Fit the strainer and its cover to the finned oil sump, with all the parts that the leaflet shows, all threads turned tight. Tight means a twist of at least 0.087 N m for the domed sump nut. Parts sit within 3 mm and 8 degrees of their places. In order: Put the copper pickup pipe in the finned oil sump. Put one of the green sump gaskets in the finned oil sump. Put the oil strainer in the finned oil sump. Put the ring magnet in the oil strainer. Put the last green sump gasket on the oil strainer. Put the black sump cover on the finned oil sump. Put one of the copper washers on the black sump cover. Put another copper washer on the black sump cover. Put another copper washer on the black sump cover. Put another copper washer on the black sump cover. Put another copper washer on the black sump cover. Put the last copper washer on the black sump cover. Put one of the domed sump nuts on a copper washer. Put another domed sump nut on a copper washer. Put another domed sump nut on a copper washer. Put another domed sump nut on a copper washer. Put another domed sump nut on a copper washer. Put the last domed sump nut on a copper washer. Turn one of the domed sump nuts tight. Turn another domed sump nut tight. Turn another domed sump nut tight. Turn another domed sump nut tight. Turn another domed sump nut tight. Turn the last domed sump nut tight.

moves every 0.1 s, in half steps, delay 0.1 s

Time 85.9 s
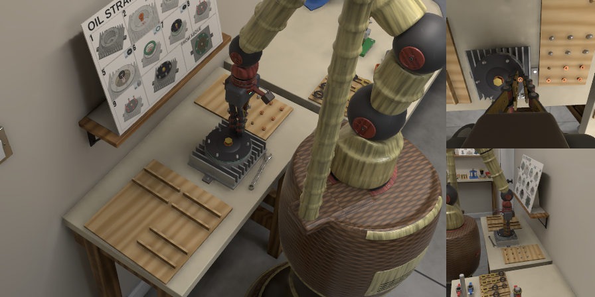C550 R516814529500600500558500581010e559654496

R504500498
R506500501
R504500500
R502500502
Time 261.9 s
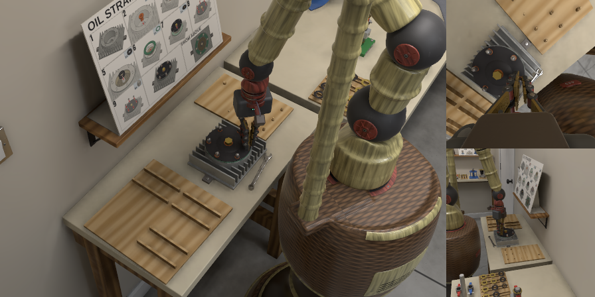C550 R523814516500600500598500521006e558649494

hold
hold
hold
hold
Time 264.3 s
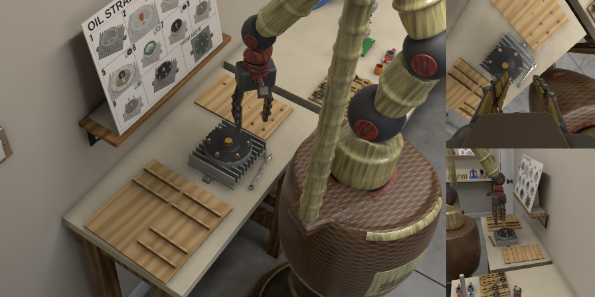C550 R523790516500600499598500521061e577639481

hold
hold
hold
hold
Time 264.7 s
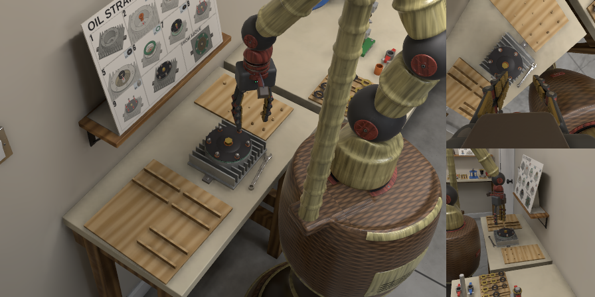C550 R523790516500600499598500521061e577639481

done
